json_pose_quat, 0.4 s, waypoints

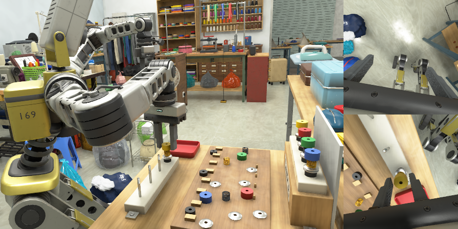R 290 -305 74, 0 0 -100, -60 80 0, 35. L 404 199 212, 0 0 -100, 0 -100 0, 110. Base. Camera 32 -1014 377, 35 89 -27, 92 -38 -6
{"right": {"position": [0.290, -0.305, 0.074], "rotation": [0.001, -0.316, 0.949, 0.000], "gripper": 0.035}, "left": {"position": [0.404, 0.199, 0.212], "rotation": [0.001, 1.000, 0.000, 0.000], "gripper": 0.110}, "base": [0.000, 0.000, 0.000]}

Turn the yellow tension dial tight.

{"right": {"position": [0.291, -0.305, 0.075], "rotation": [0.000, -0.699, 0.715, -0.001]}}
